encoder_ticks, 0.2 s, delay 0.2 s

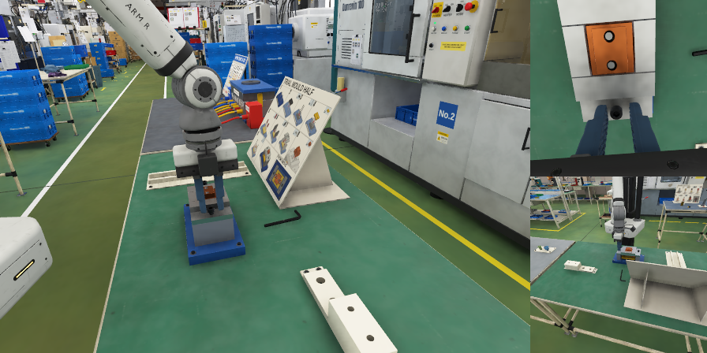R joints -32 28 115 -1 37 -75, 467 247 101, 1 -1 -100, 95 30 0, 23. Torso joints 512. Base. Camera 598 -315 405, -4 91 -40, 100 2 -4
1689,2370,3352,2033,2470,1197,23,512,0,0,2048

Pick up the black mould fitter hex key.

1684,2391,3257,2019,2537,974,28,512,0,0,2048
